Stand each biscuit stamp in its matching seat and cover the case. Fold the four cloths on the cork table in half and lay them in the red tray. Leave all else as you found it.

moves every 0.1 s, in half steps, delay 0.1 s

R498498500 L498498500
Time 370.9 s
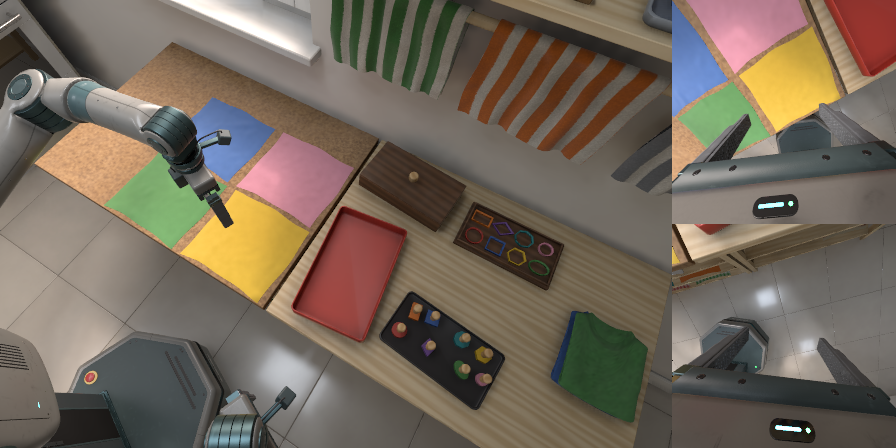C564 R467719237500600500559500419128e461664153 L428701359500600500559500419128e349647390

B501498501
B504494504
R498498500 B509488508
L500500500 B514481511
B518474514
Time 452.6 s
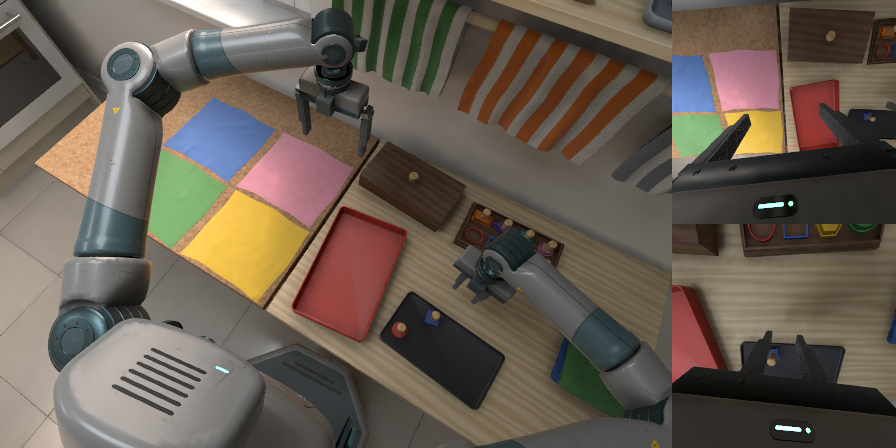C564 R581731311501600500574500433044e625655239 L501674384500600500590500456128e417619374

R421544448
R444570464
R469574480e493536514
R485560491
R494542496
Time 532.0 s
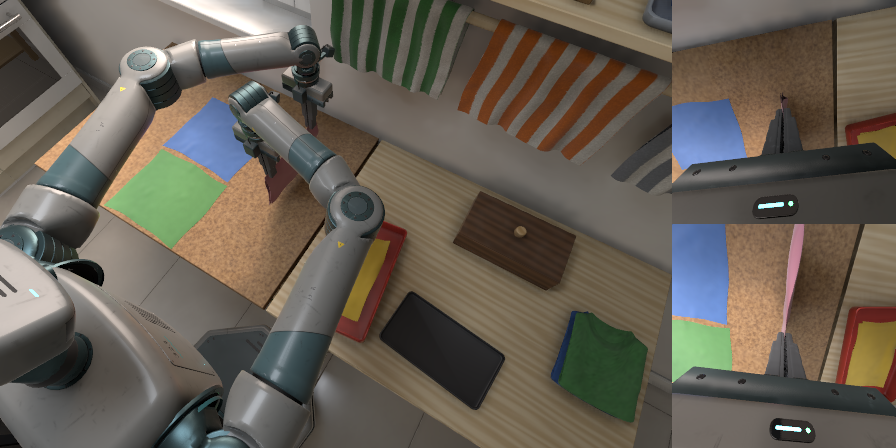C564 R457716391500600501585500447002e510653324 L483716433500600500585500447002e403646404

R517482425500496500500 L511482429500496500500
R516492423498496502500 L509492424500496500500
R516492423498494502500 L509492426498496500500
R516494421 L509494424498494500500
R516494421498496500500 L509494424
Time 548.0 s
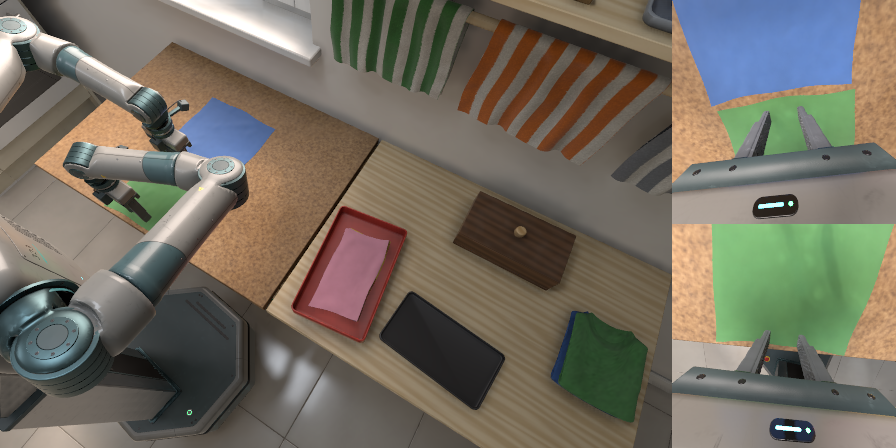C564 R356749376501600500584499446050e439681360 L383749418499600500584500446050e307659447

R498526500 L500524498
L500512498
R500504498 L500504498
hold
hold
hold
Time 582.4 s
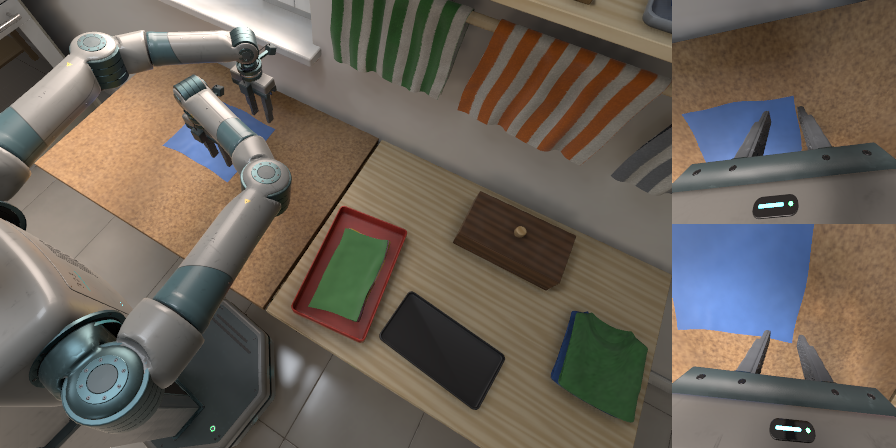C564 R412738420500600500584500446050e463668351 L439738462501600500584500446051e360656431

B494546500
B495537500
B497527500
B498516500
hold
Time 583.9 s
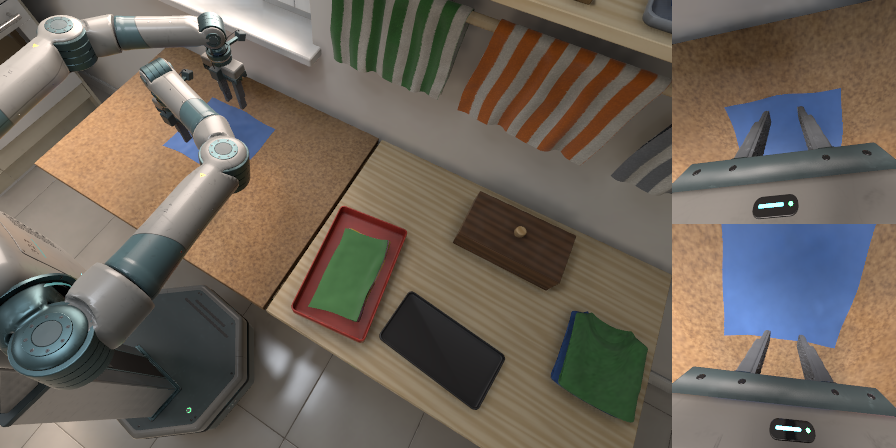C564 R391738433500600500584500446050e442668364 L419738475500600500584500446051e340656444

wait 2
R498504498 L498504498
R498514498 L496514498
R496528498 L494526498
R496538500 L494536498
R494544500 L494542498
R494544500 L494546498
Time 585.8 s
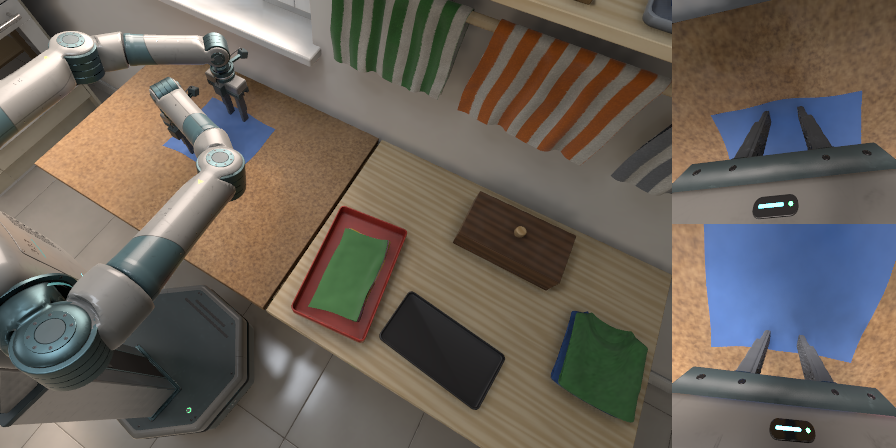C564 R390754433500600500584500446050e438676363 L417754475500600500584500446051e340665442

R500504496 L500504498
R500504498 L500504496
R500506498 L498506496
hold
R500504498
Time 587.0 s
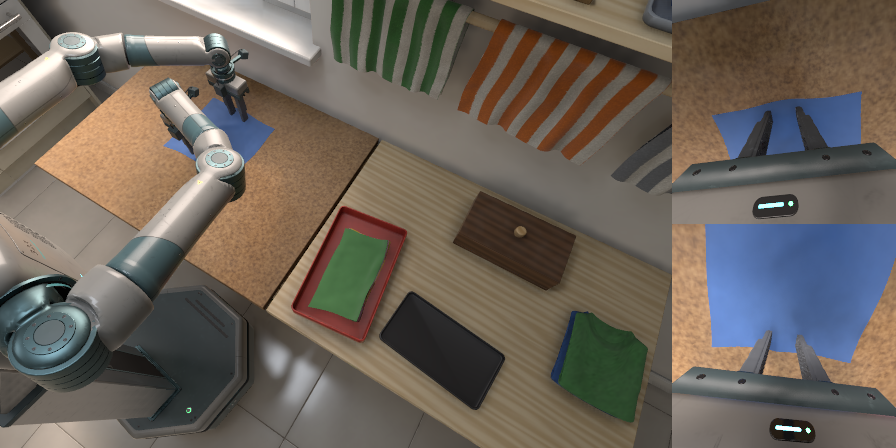C564 R390754433500600500584500446045e438677363 L417754475500600500584500446044e341666442

hold
hold
R500502498
R500502498500500500495 L498504498500500500495
R500504498
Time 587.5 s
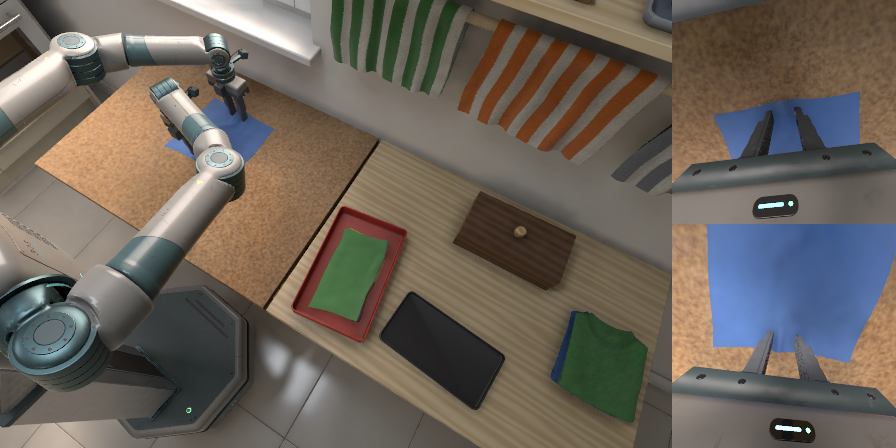C564 R390754433500600500584500446035e438677363 L417754475500600500584500446035e340666442

L498506498
hold
R500502498502500500494 L498504498500500502494
hold
R500504496 L498506496
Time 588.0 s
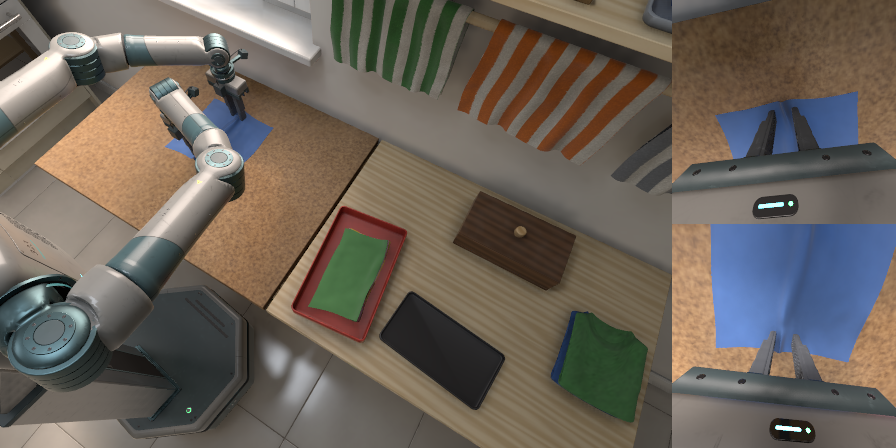C564 R390754433500600500584500446030e438677363 L417754475500600500584500446030e340666442

R500504496500500500500
R500504498500500500495 L498506498500500500494
hold
L498504498
hold
R500504498500500500494 L498506498500500502495
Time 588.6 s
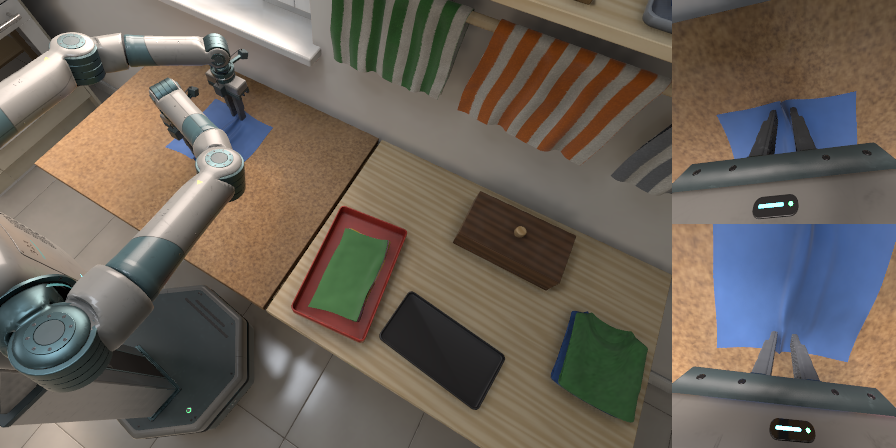C564 R390754433500600500584500446025e438677363 L417754475501600500584500446024e340666442

hold
hold
hold
R500504496500500500494 L498504498500500500493
hold
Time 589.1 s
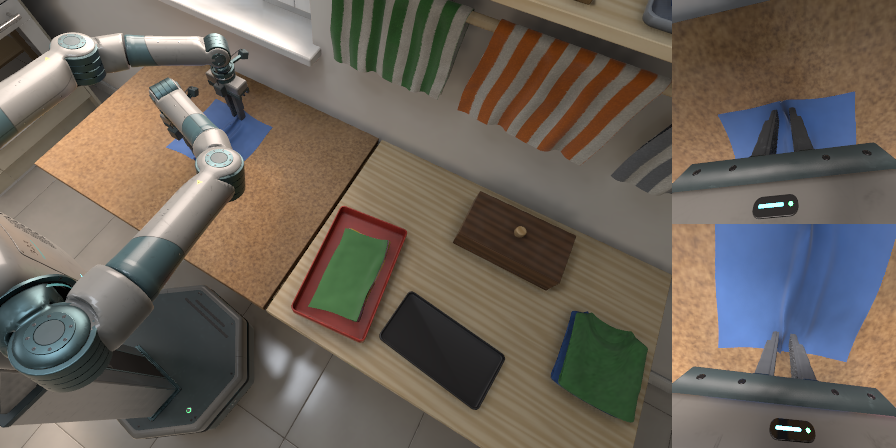C564 R390754433500600500584500446020e438677363 L417754475500600500584500446020e341666442

L498506498
hold
R502504496500500500495 L498506498500500500495
hold
hold
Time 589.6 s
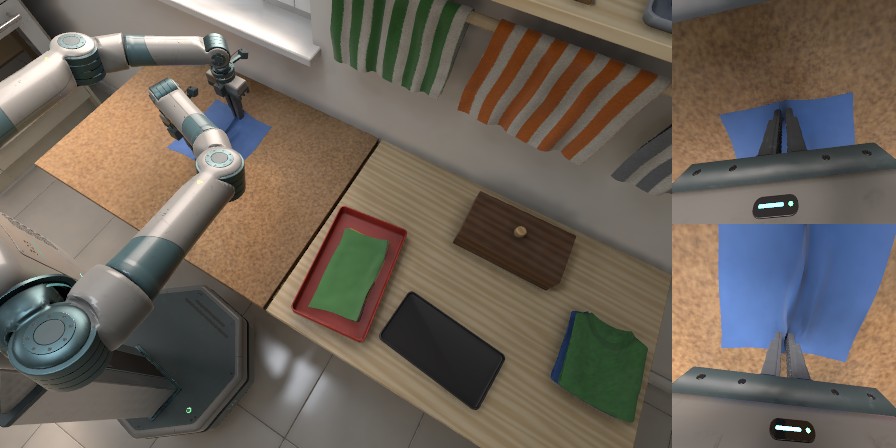C564 R390754434500600501584501446009e438677363 L417754475501600500584500446009e340666442

hold
L496506498500500502500
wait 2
R502504494498502500495
R502504496498502500495
hold
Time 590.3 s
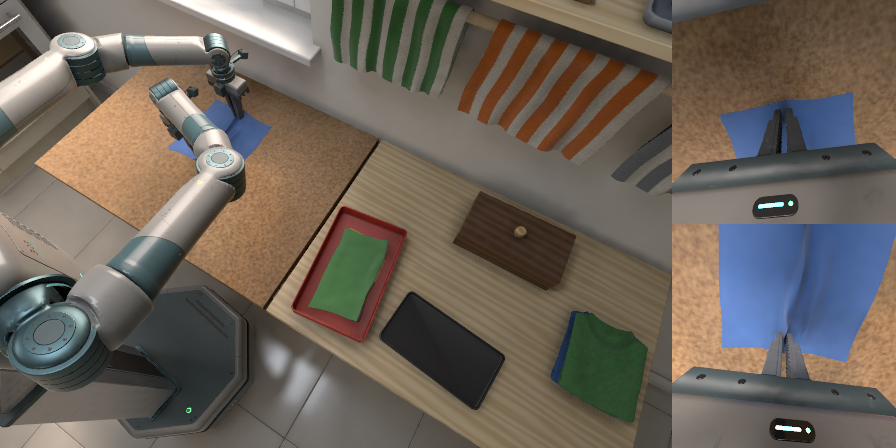C564 R390754433499600501584501446003e438677363 L417754475500600500584500446009e340666442

hold
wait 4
L498506498500500502495
hold
hold
hold
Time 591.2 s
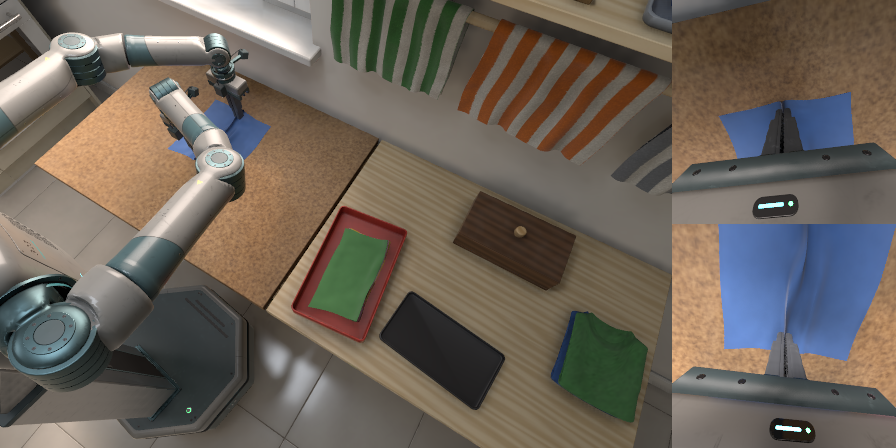C564 R390754433499600501584501446003e438677363 L417754475500600500584500446003e341666442

hold
L496506498500500500500
hold
hold
hold
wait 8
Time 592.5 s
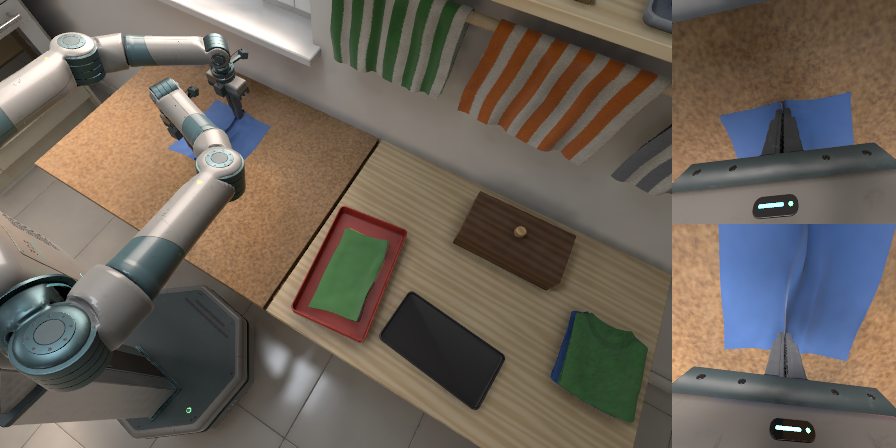C564 R390754434499600500584501446003e438677363 L417754475501600500584500446003e340666442

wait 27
R500498498500500500500
hold
hold
hold
R500498498500500500509
hold
hold
hold
R500500498500500500511
hold
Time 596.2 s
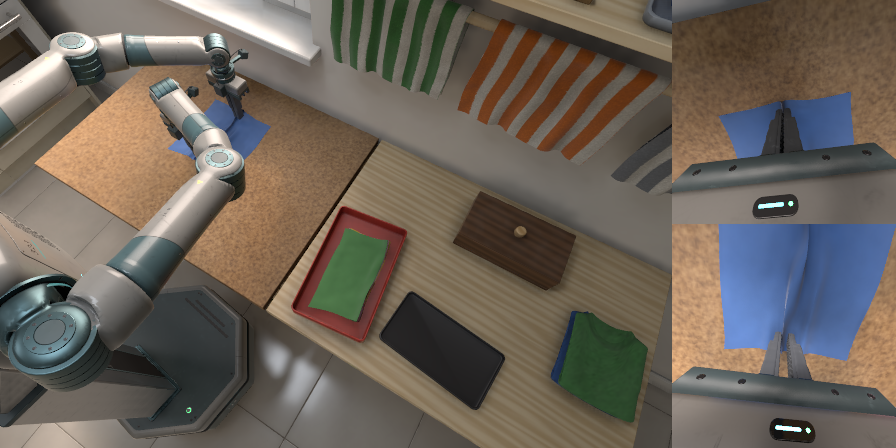C564 R390754434499600500584501446022e438677363 L417754475501600500584500446003e340666442

R500500498500500500510
hold
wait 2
R502492496
R504486494500500498518
R511484491
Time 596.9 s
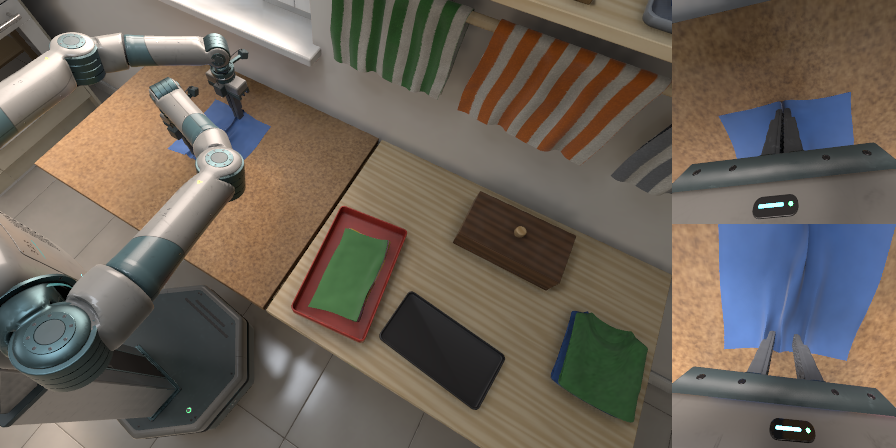C564 R390754433499600500584501446047e438676363 L417754475501600500584500446003e340666442

R515488487
R515492489
hold
R502496496
hold
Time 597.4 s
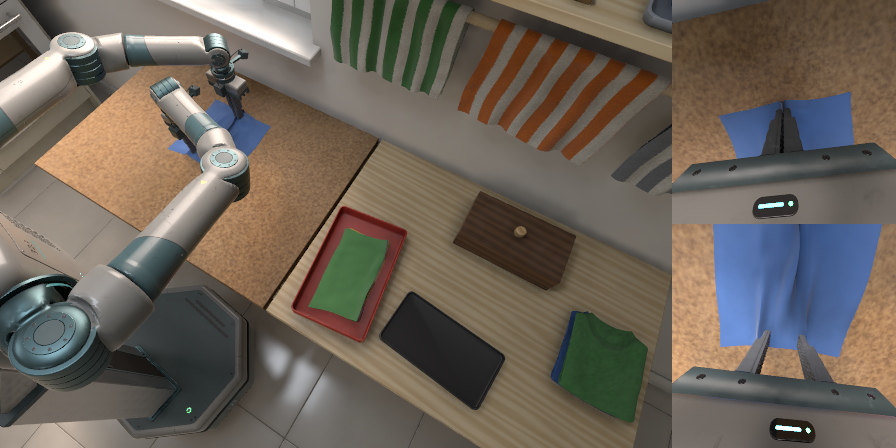C564 R392752432500600500584500446050e441675363 L417754475501600500584500446003e340666442

hold
R500502498500500500494
R502504498
R502506498
R500506496
R500506496
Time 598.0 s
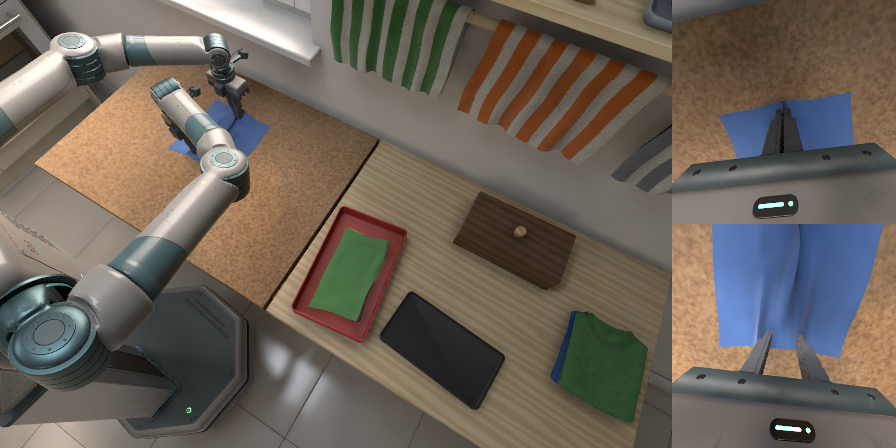C564 R392752432500600500584500446044e441676362 L417754475501600500584500446003e340666442

R500506496
hold
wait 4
R500500498
R500502498
R500504498
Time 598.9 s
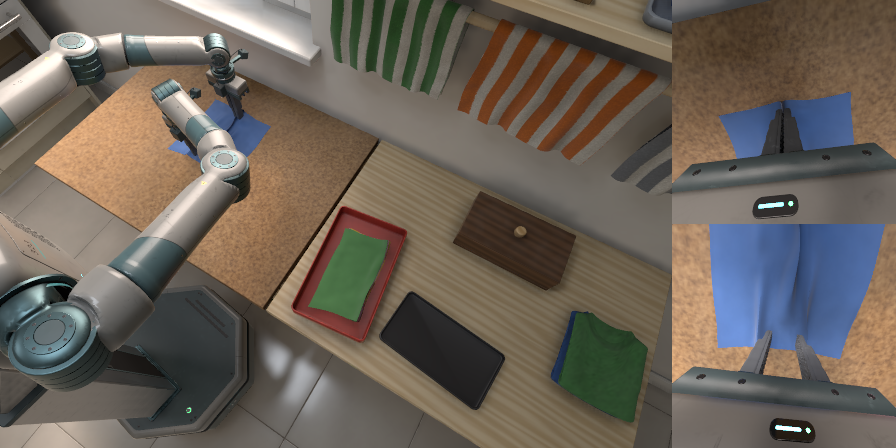C564 R392754432500600500584500446044e441676362 L417754475501600500584500446003e340666442

R500504498
hold
R500504498
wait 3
R500504498500500502493
hold
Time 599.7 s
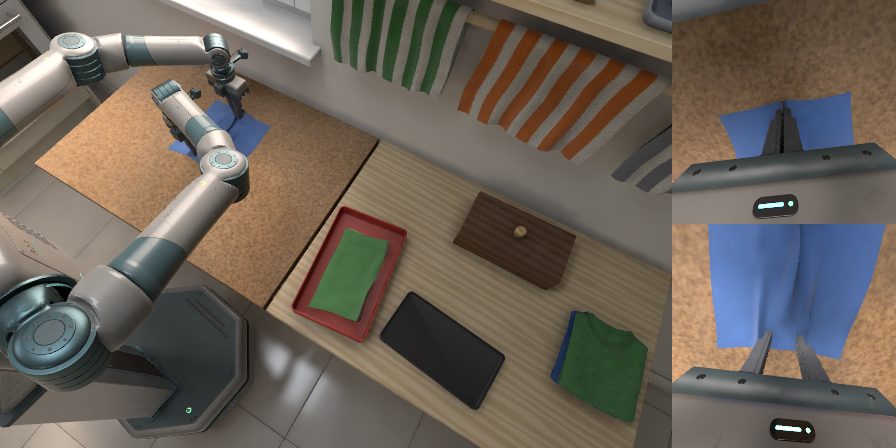C564 R392754432501600500584499446045e440676362 L417754475501600500584500446003e340666442

hold
hold
R500504498502500500496
hold
hold
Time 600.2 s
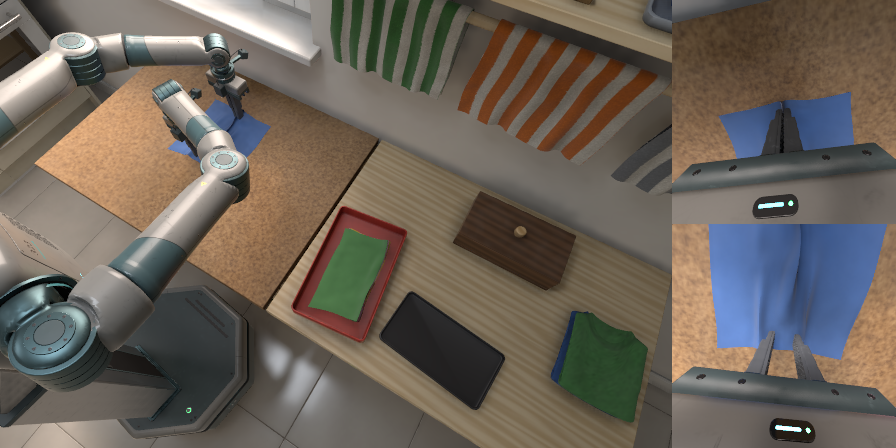C564 R392754432500600500584500446034e440677362 L417754475501600500584500446003e340666442

R500504498500500500500
R500504498500500500493
hold
hold
hold
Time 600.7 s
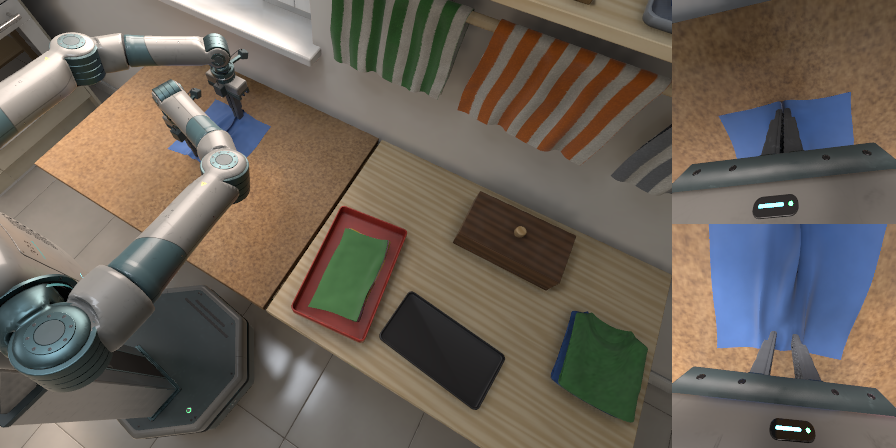C564 R392754432500600500584500446028e440677362 L417754475501600500584500446003e340666442

R500502498500500500495
R500504498
hold
hold
R502504498500500500494
hold
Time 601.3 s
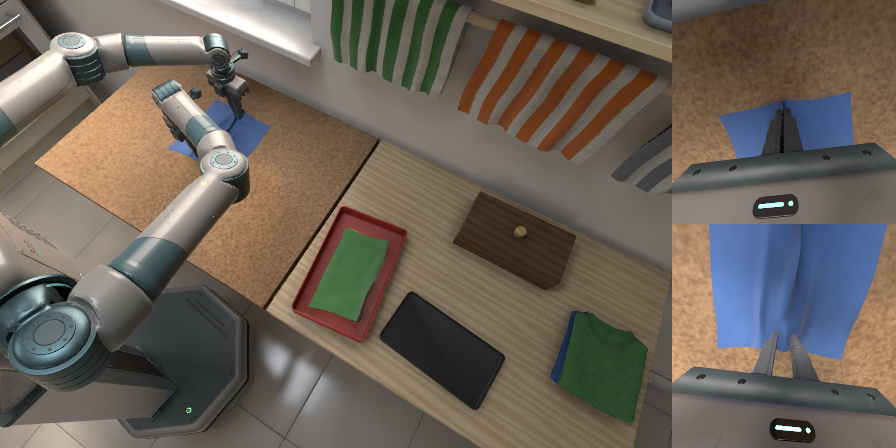C564 R392754432500600500584500446024e440677362 L417754475501600500584500446003e340666442

hold
hold
R500504498500500500495
hold
hold
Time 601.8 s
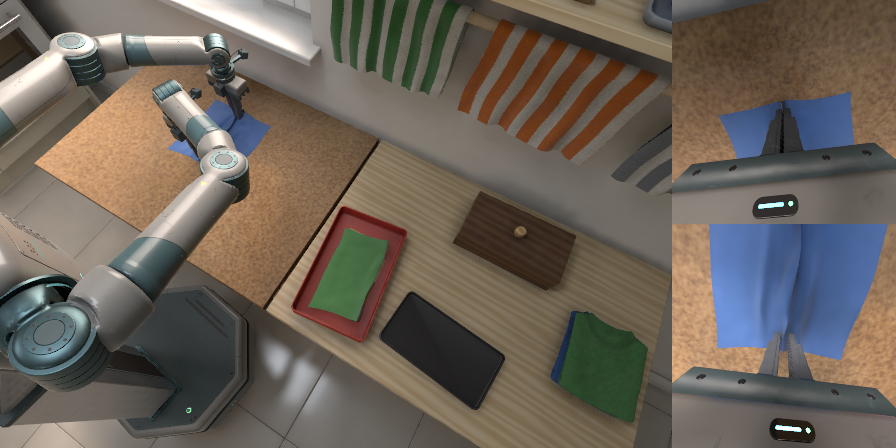C564 R392754432500600500584500446014e440677362 L417754475501600500584500446003e340666442

hold
R502504498502500500495
hold
hold
hold
hold
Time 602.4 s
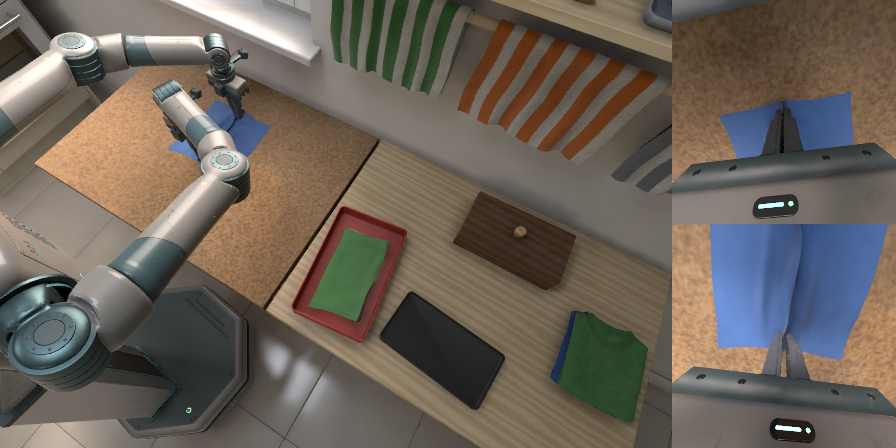C564 R392754432500600500584501446008e441677362 L417754475501600500584500446003e340666442

hold
R500504498500500500495
hold
R500504498
hold
hold
R500504498500502500490
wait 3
R500494498 L496496498
R500482498 L496484498
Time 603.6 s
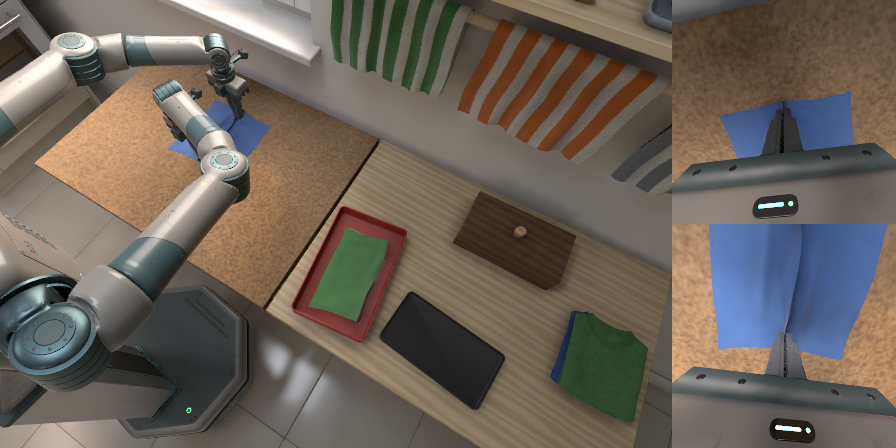C564 R392754432500600500584500446002e440677362 L417754475501600500584500446003e340666442

R500464498 L496466498
R500446496 L498446496
R500436496 L500434496
R500434496 L500432496
R500436496 L500434496
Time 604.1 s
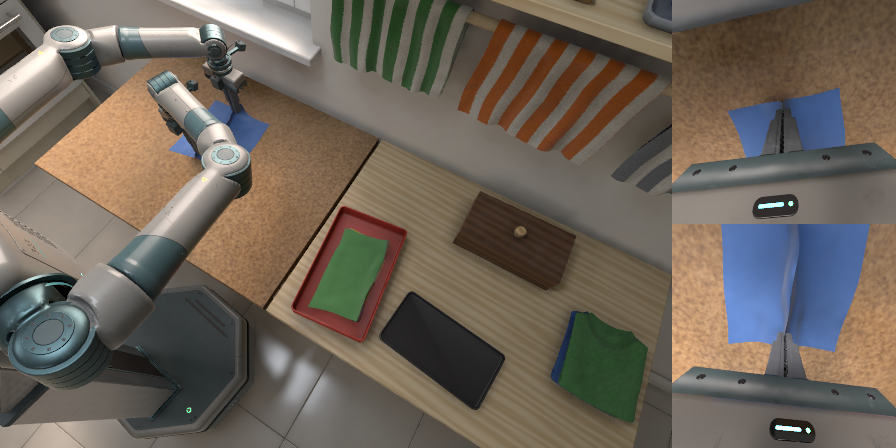C564 R392745432500600500584501446002e442672363 L416746475500600500584500446003e338662443

R500436498 L500434498
R500434496 L500436498e506466502
R500434498 L500434496
R500434496 L498434496
R500434498 L498434496
